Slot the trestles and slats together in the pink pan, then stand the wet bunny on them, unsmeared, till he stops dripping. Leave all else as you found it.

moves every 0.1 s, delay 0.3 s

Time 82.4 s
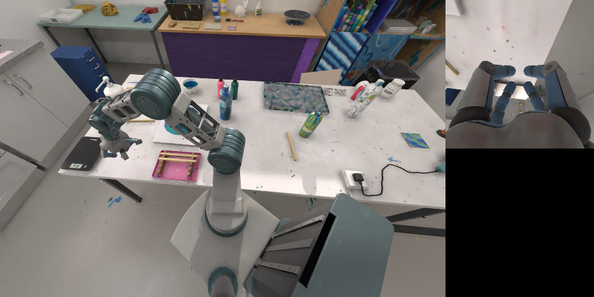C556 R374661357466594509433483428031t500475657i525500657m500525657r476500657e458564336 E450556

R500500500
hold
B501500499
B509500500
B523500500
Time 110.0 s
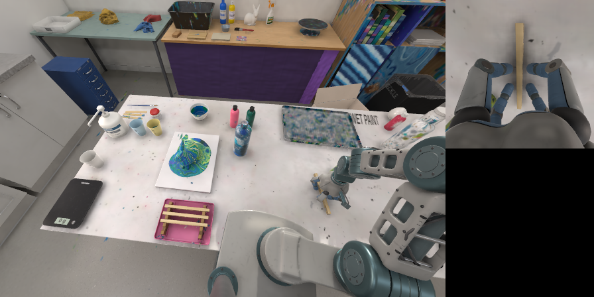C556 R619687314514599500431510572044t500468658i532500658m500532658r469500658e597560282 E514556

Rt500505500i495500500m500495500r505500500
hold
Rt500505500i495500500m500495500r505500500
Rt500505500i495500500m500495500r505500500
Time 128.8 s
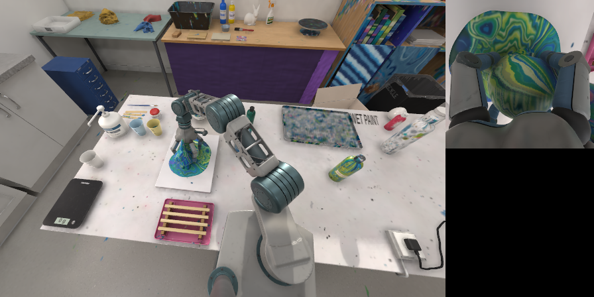C556 R453679368497596471418481446105t500439658i565500658m500563657r438500658e501586342 E514556

hold
R500498500
R500496500
R500492500
R500487499
R500477498
R501468495500498500500
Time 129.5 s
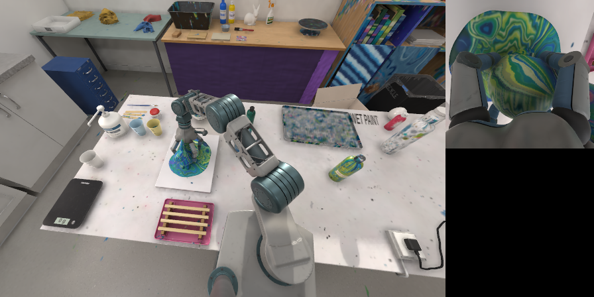C556 R453679368497596471418481446104t500439657i564500658m500562657r439500658e501586342 E514556

R501471485499491500500
R501480475499485500500
R500489468499482500500
R501493466500481500500
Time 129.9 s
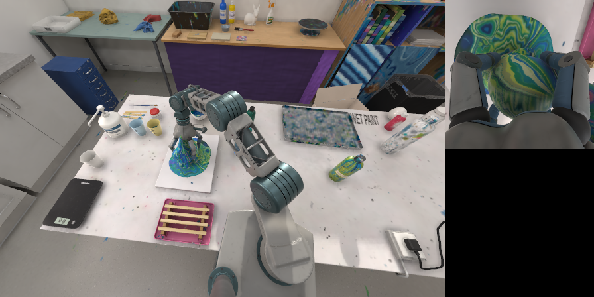C556 R453670367497596471418481445104t500439657i564500658m500562657r439500658e502581340 E514556

R501496465500481500500
R501497465499482500500
R501498466499482500500e501496484
R501498466499481500500
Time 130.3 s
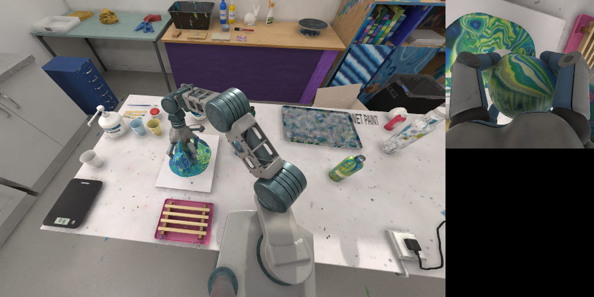C556 R453665355504596472434481427104t500439657i564500658m500562657r439500658e502576334 E514556

R501498466499481500500
R500498465500481500500
R500498465500482500500
R501498466499482500500
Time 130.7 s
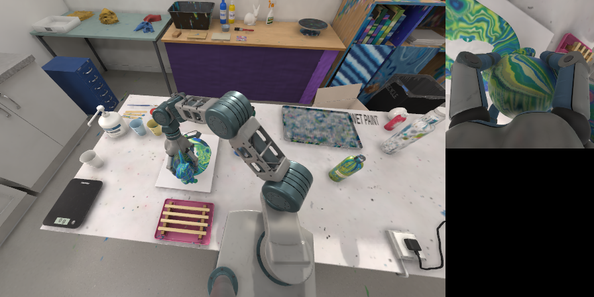C556 R454665340512596473456481412104t500439657i564500658m500562657r439500658e503573326 E514556

R501498466499482499500
R500499466500481499500
R500499465500481500500
R500499465499482500500
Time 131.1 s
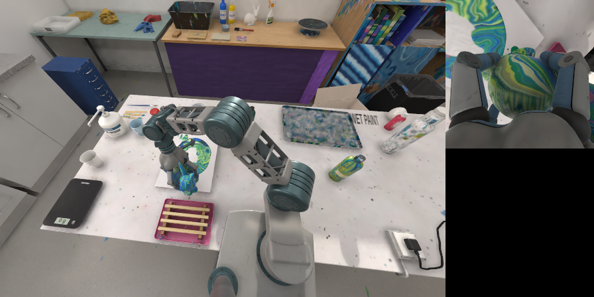C556 R454664326518596478482481404104t500439657i564500658m500562657r439500658e502571318 E514556

R501499465499482499500
R501499465500481499500
R501499465500481500500
R501500466500482500500
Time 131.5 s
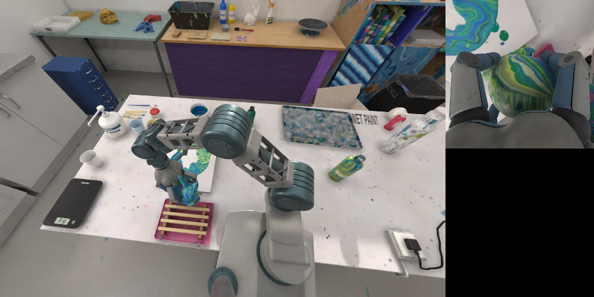C556 R454664312524596483508481402104t500439657i564500658m500562657r439500658e501569309 E514556

R500500466499482500500
R500500466499482499500
R501499473500486500500
R501499481500490500500
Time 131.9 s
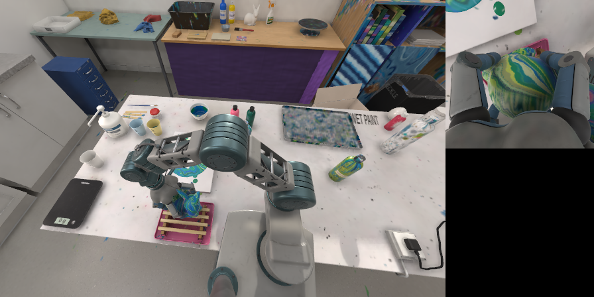C556 R454665297527596491535481408104t500439657i564500658m500562657r439500658e499568300 E514556

R501499491500495500500
hold
hold
hold
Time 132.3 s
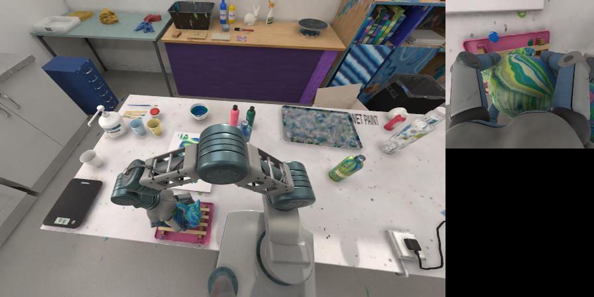C556 R455665286529596496553481418104t500439657i564500658m500562657r439500658e498567293 E514556

R500507500
R501515500
R501515500
R500510500
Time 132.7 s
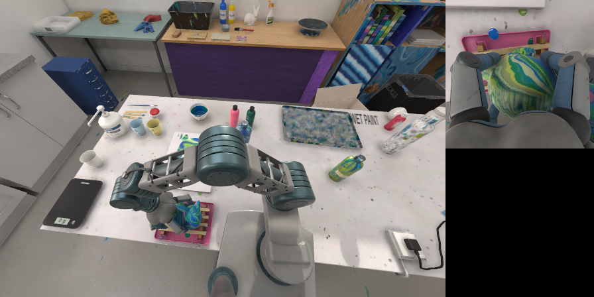C556 R455665285529596497555481418104t500439657i564500658m500562657r439500658e498567292 E514556

R500507500
R500505500
R500502500
hold
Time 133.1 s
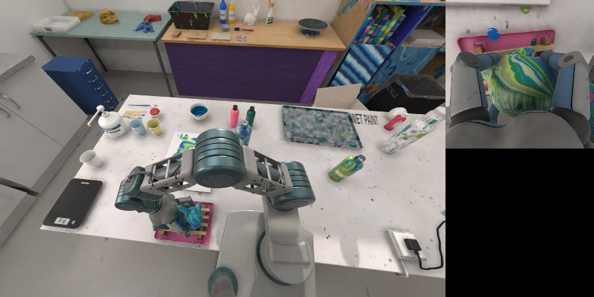C556 R455671285529596497554481418104t500439657i564500658m500562657r439500658e496569292 E514556

hold
R501500500t500507500i489500500m500489500r511500500
Rt500499500i501500500m500499500r499500500
Rt500498500i502500500m500502500r498500500
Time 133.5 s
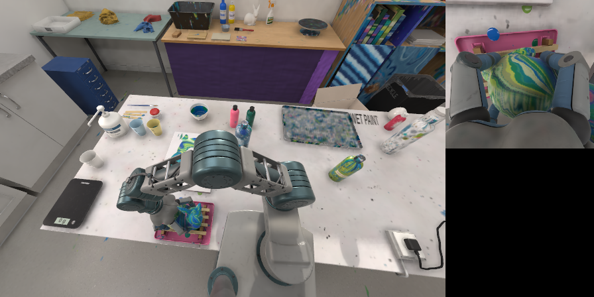C556 R455673285529596497554481418104t500439657i564500658m500562657r439500658e496570292 E514556

Rt500496500i504500500m500504500r496500500
Rt500489500i510500500m500510500r490500500
R500499500t500480499i519500499m500520499r480500499
Rt500485500i513500500m500515500r484500500
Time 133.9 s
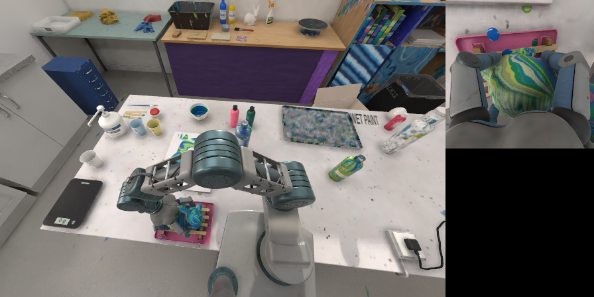C556 R455673285529596497554481418107t500438657i566500658m500564657r437500658e496570292 E514556

Ri507500500m500508500r491500500
R500500500r498500500
Ri499500500
hold
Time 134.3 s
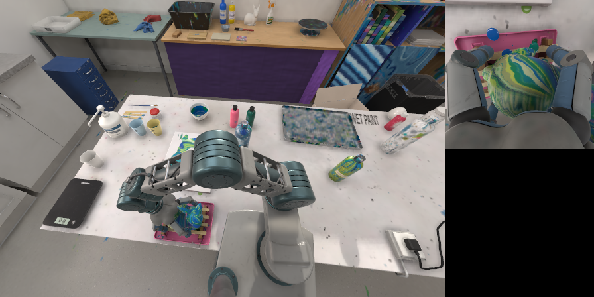C556 R455673285529596497554481418140t500421657i580500658m500579657r422500658e496570292 E514556

R498495500
R496485500
R493477501
R492474501
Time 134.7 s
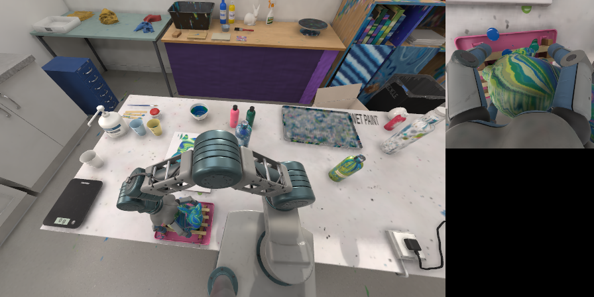C556 R455673285529596497554481418143t500419658i581500658m500581658r420500658e496570292 E514556

R489472501
R485469501
R481468503
R478467505
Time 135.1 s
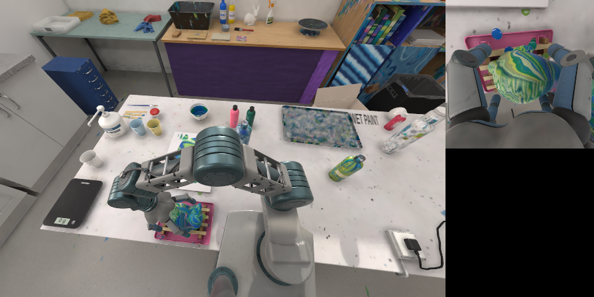C556 R452665286529596497554481418143t500419658i580500658m500581658r420500658e496567292 E514556

R477472512
R477481522
R478490530
R480496534
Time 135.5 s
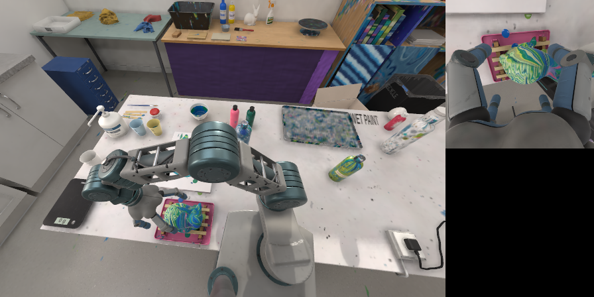C556 R445651287529596497554481418143t500419658i580500658m500581658r420500658e494565294 E514556

R482498535
R483498536
R482498536
R482499535
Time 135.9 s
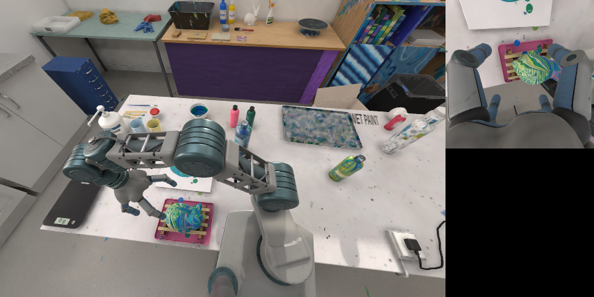C556 R435645298529596496554480418143t500419658i580500658m500581658r420500658e487569298 E514556

R486499527
R493500513
hold
hold
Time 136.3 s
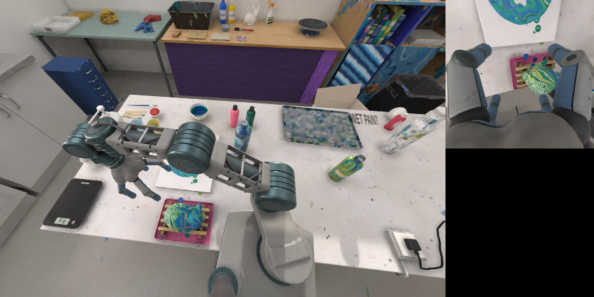C556 R428645314529596496554480418143t500419658i580500658m500581658r420500658e480578305 E514556

hold
hold
hold
hold
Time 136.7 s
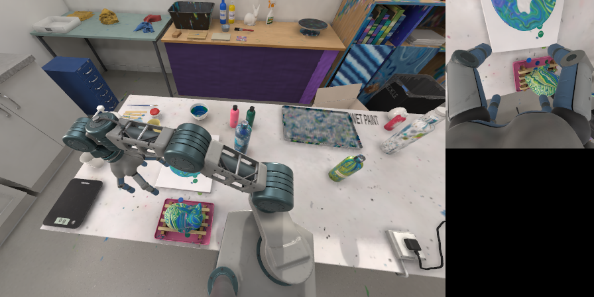C556 R426645317529596497554481418142t500419658i580500658m500581658r420500658e478581307 E514556

hold
hold
hold
hold
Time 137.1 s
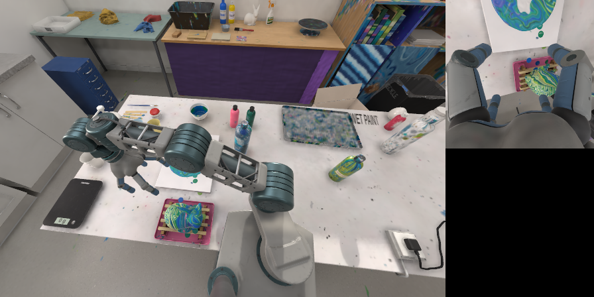C556 R426645317529596497554481418142t500419658i580500658m500581658r420500658e478581307 E514556

hold
hold
hold
hold
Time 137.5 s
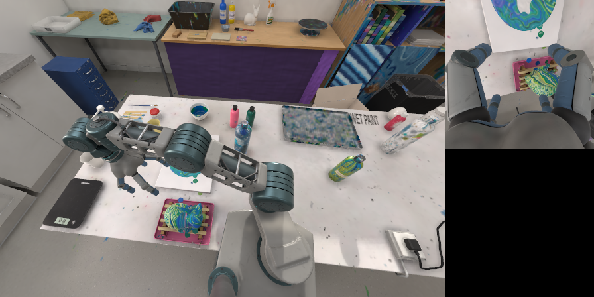C556 R426645317529596497554481418142t500419658i580500658m500581658r420500658e478581307 E514556

hold
hold
hold
hold
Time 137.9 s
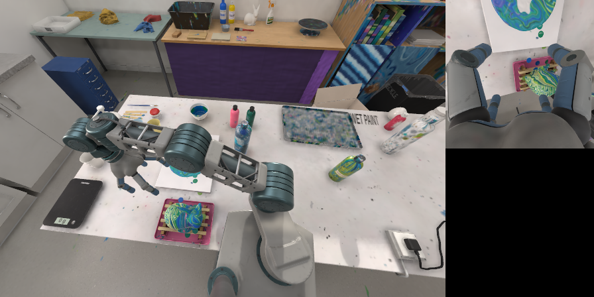C556 R426645317529596497554481418142t500419658i580500658m500581658r420500658e478581307 E514556

hold
hold
hold
hold
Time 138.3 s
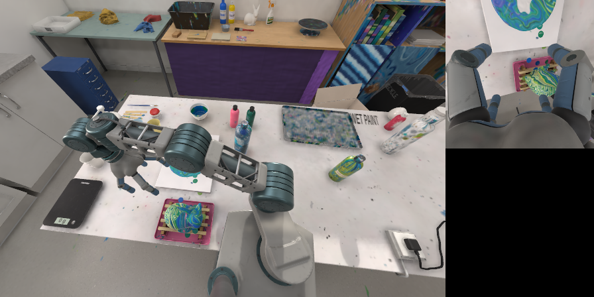C556 R426645317529596497554481418142t500419658i580500658m500581658r420500658e478581307 E514556

hold
hold
hold
hold
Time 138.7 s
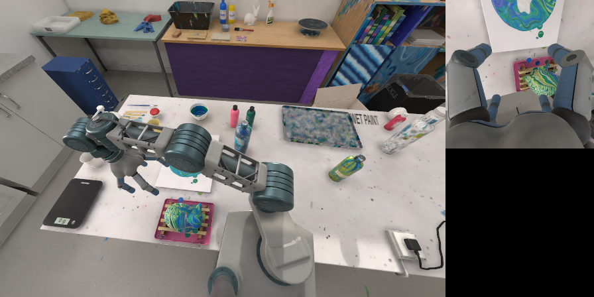C556 R426645317529596497554481418142t500419658i580500658m500581658r420500658e478581307 E514556

hold
hold
hold
hold
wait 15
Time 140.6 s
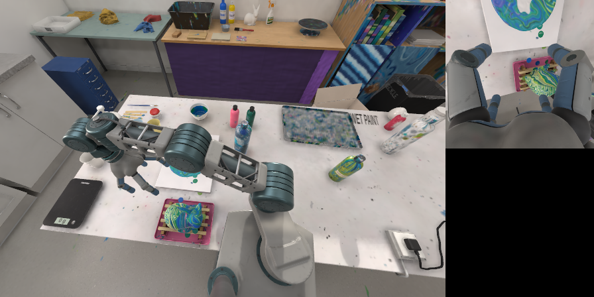C556 R426645317529596497554481418142t500419658i580500658m500581658r420500658e478581307 E514556

hold
hold
hold
hold
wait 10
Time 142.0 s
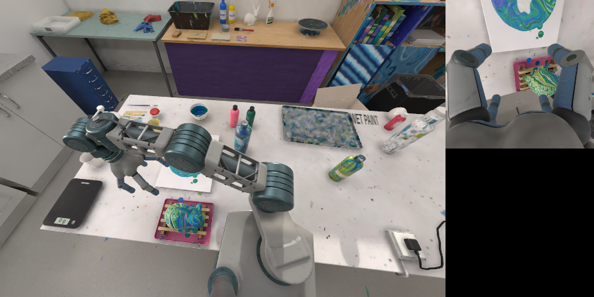C556 R426645317529596497554481418142t500419658i580500658m500581658r420500658e478581307 E514556

hold
hold
hold
hold
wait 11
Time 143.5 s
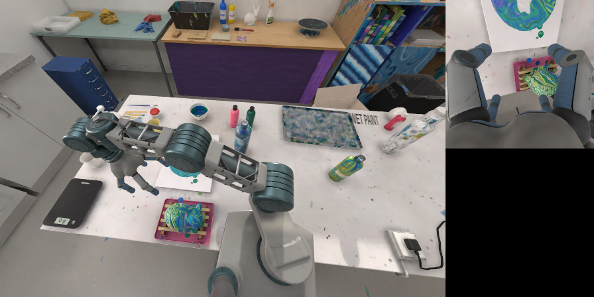C556 R426645317529596497554481418142t500419658i580500658m500581658r420500658e478581307 E514556

hold
hold
hold
hold
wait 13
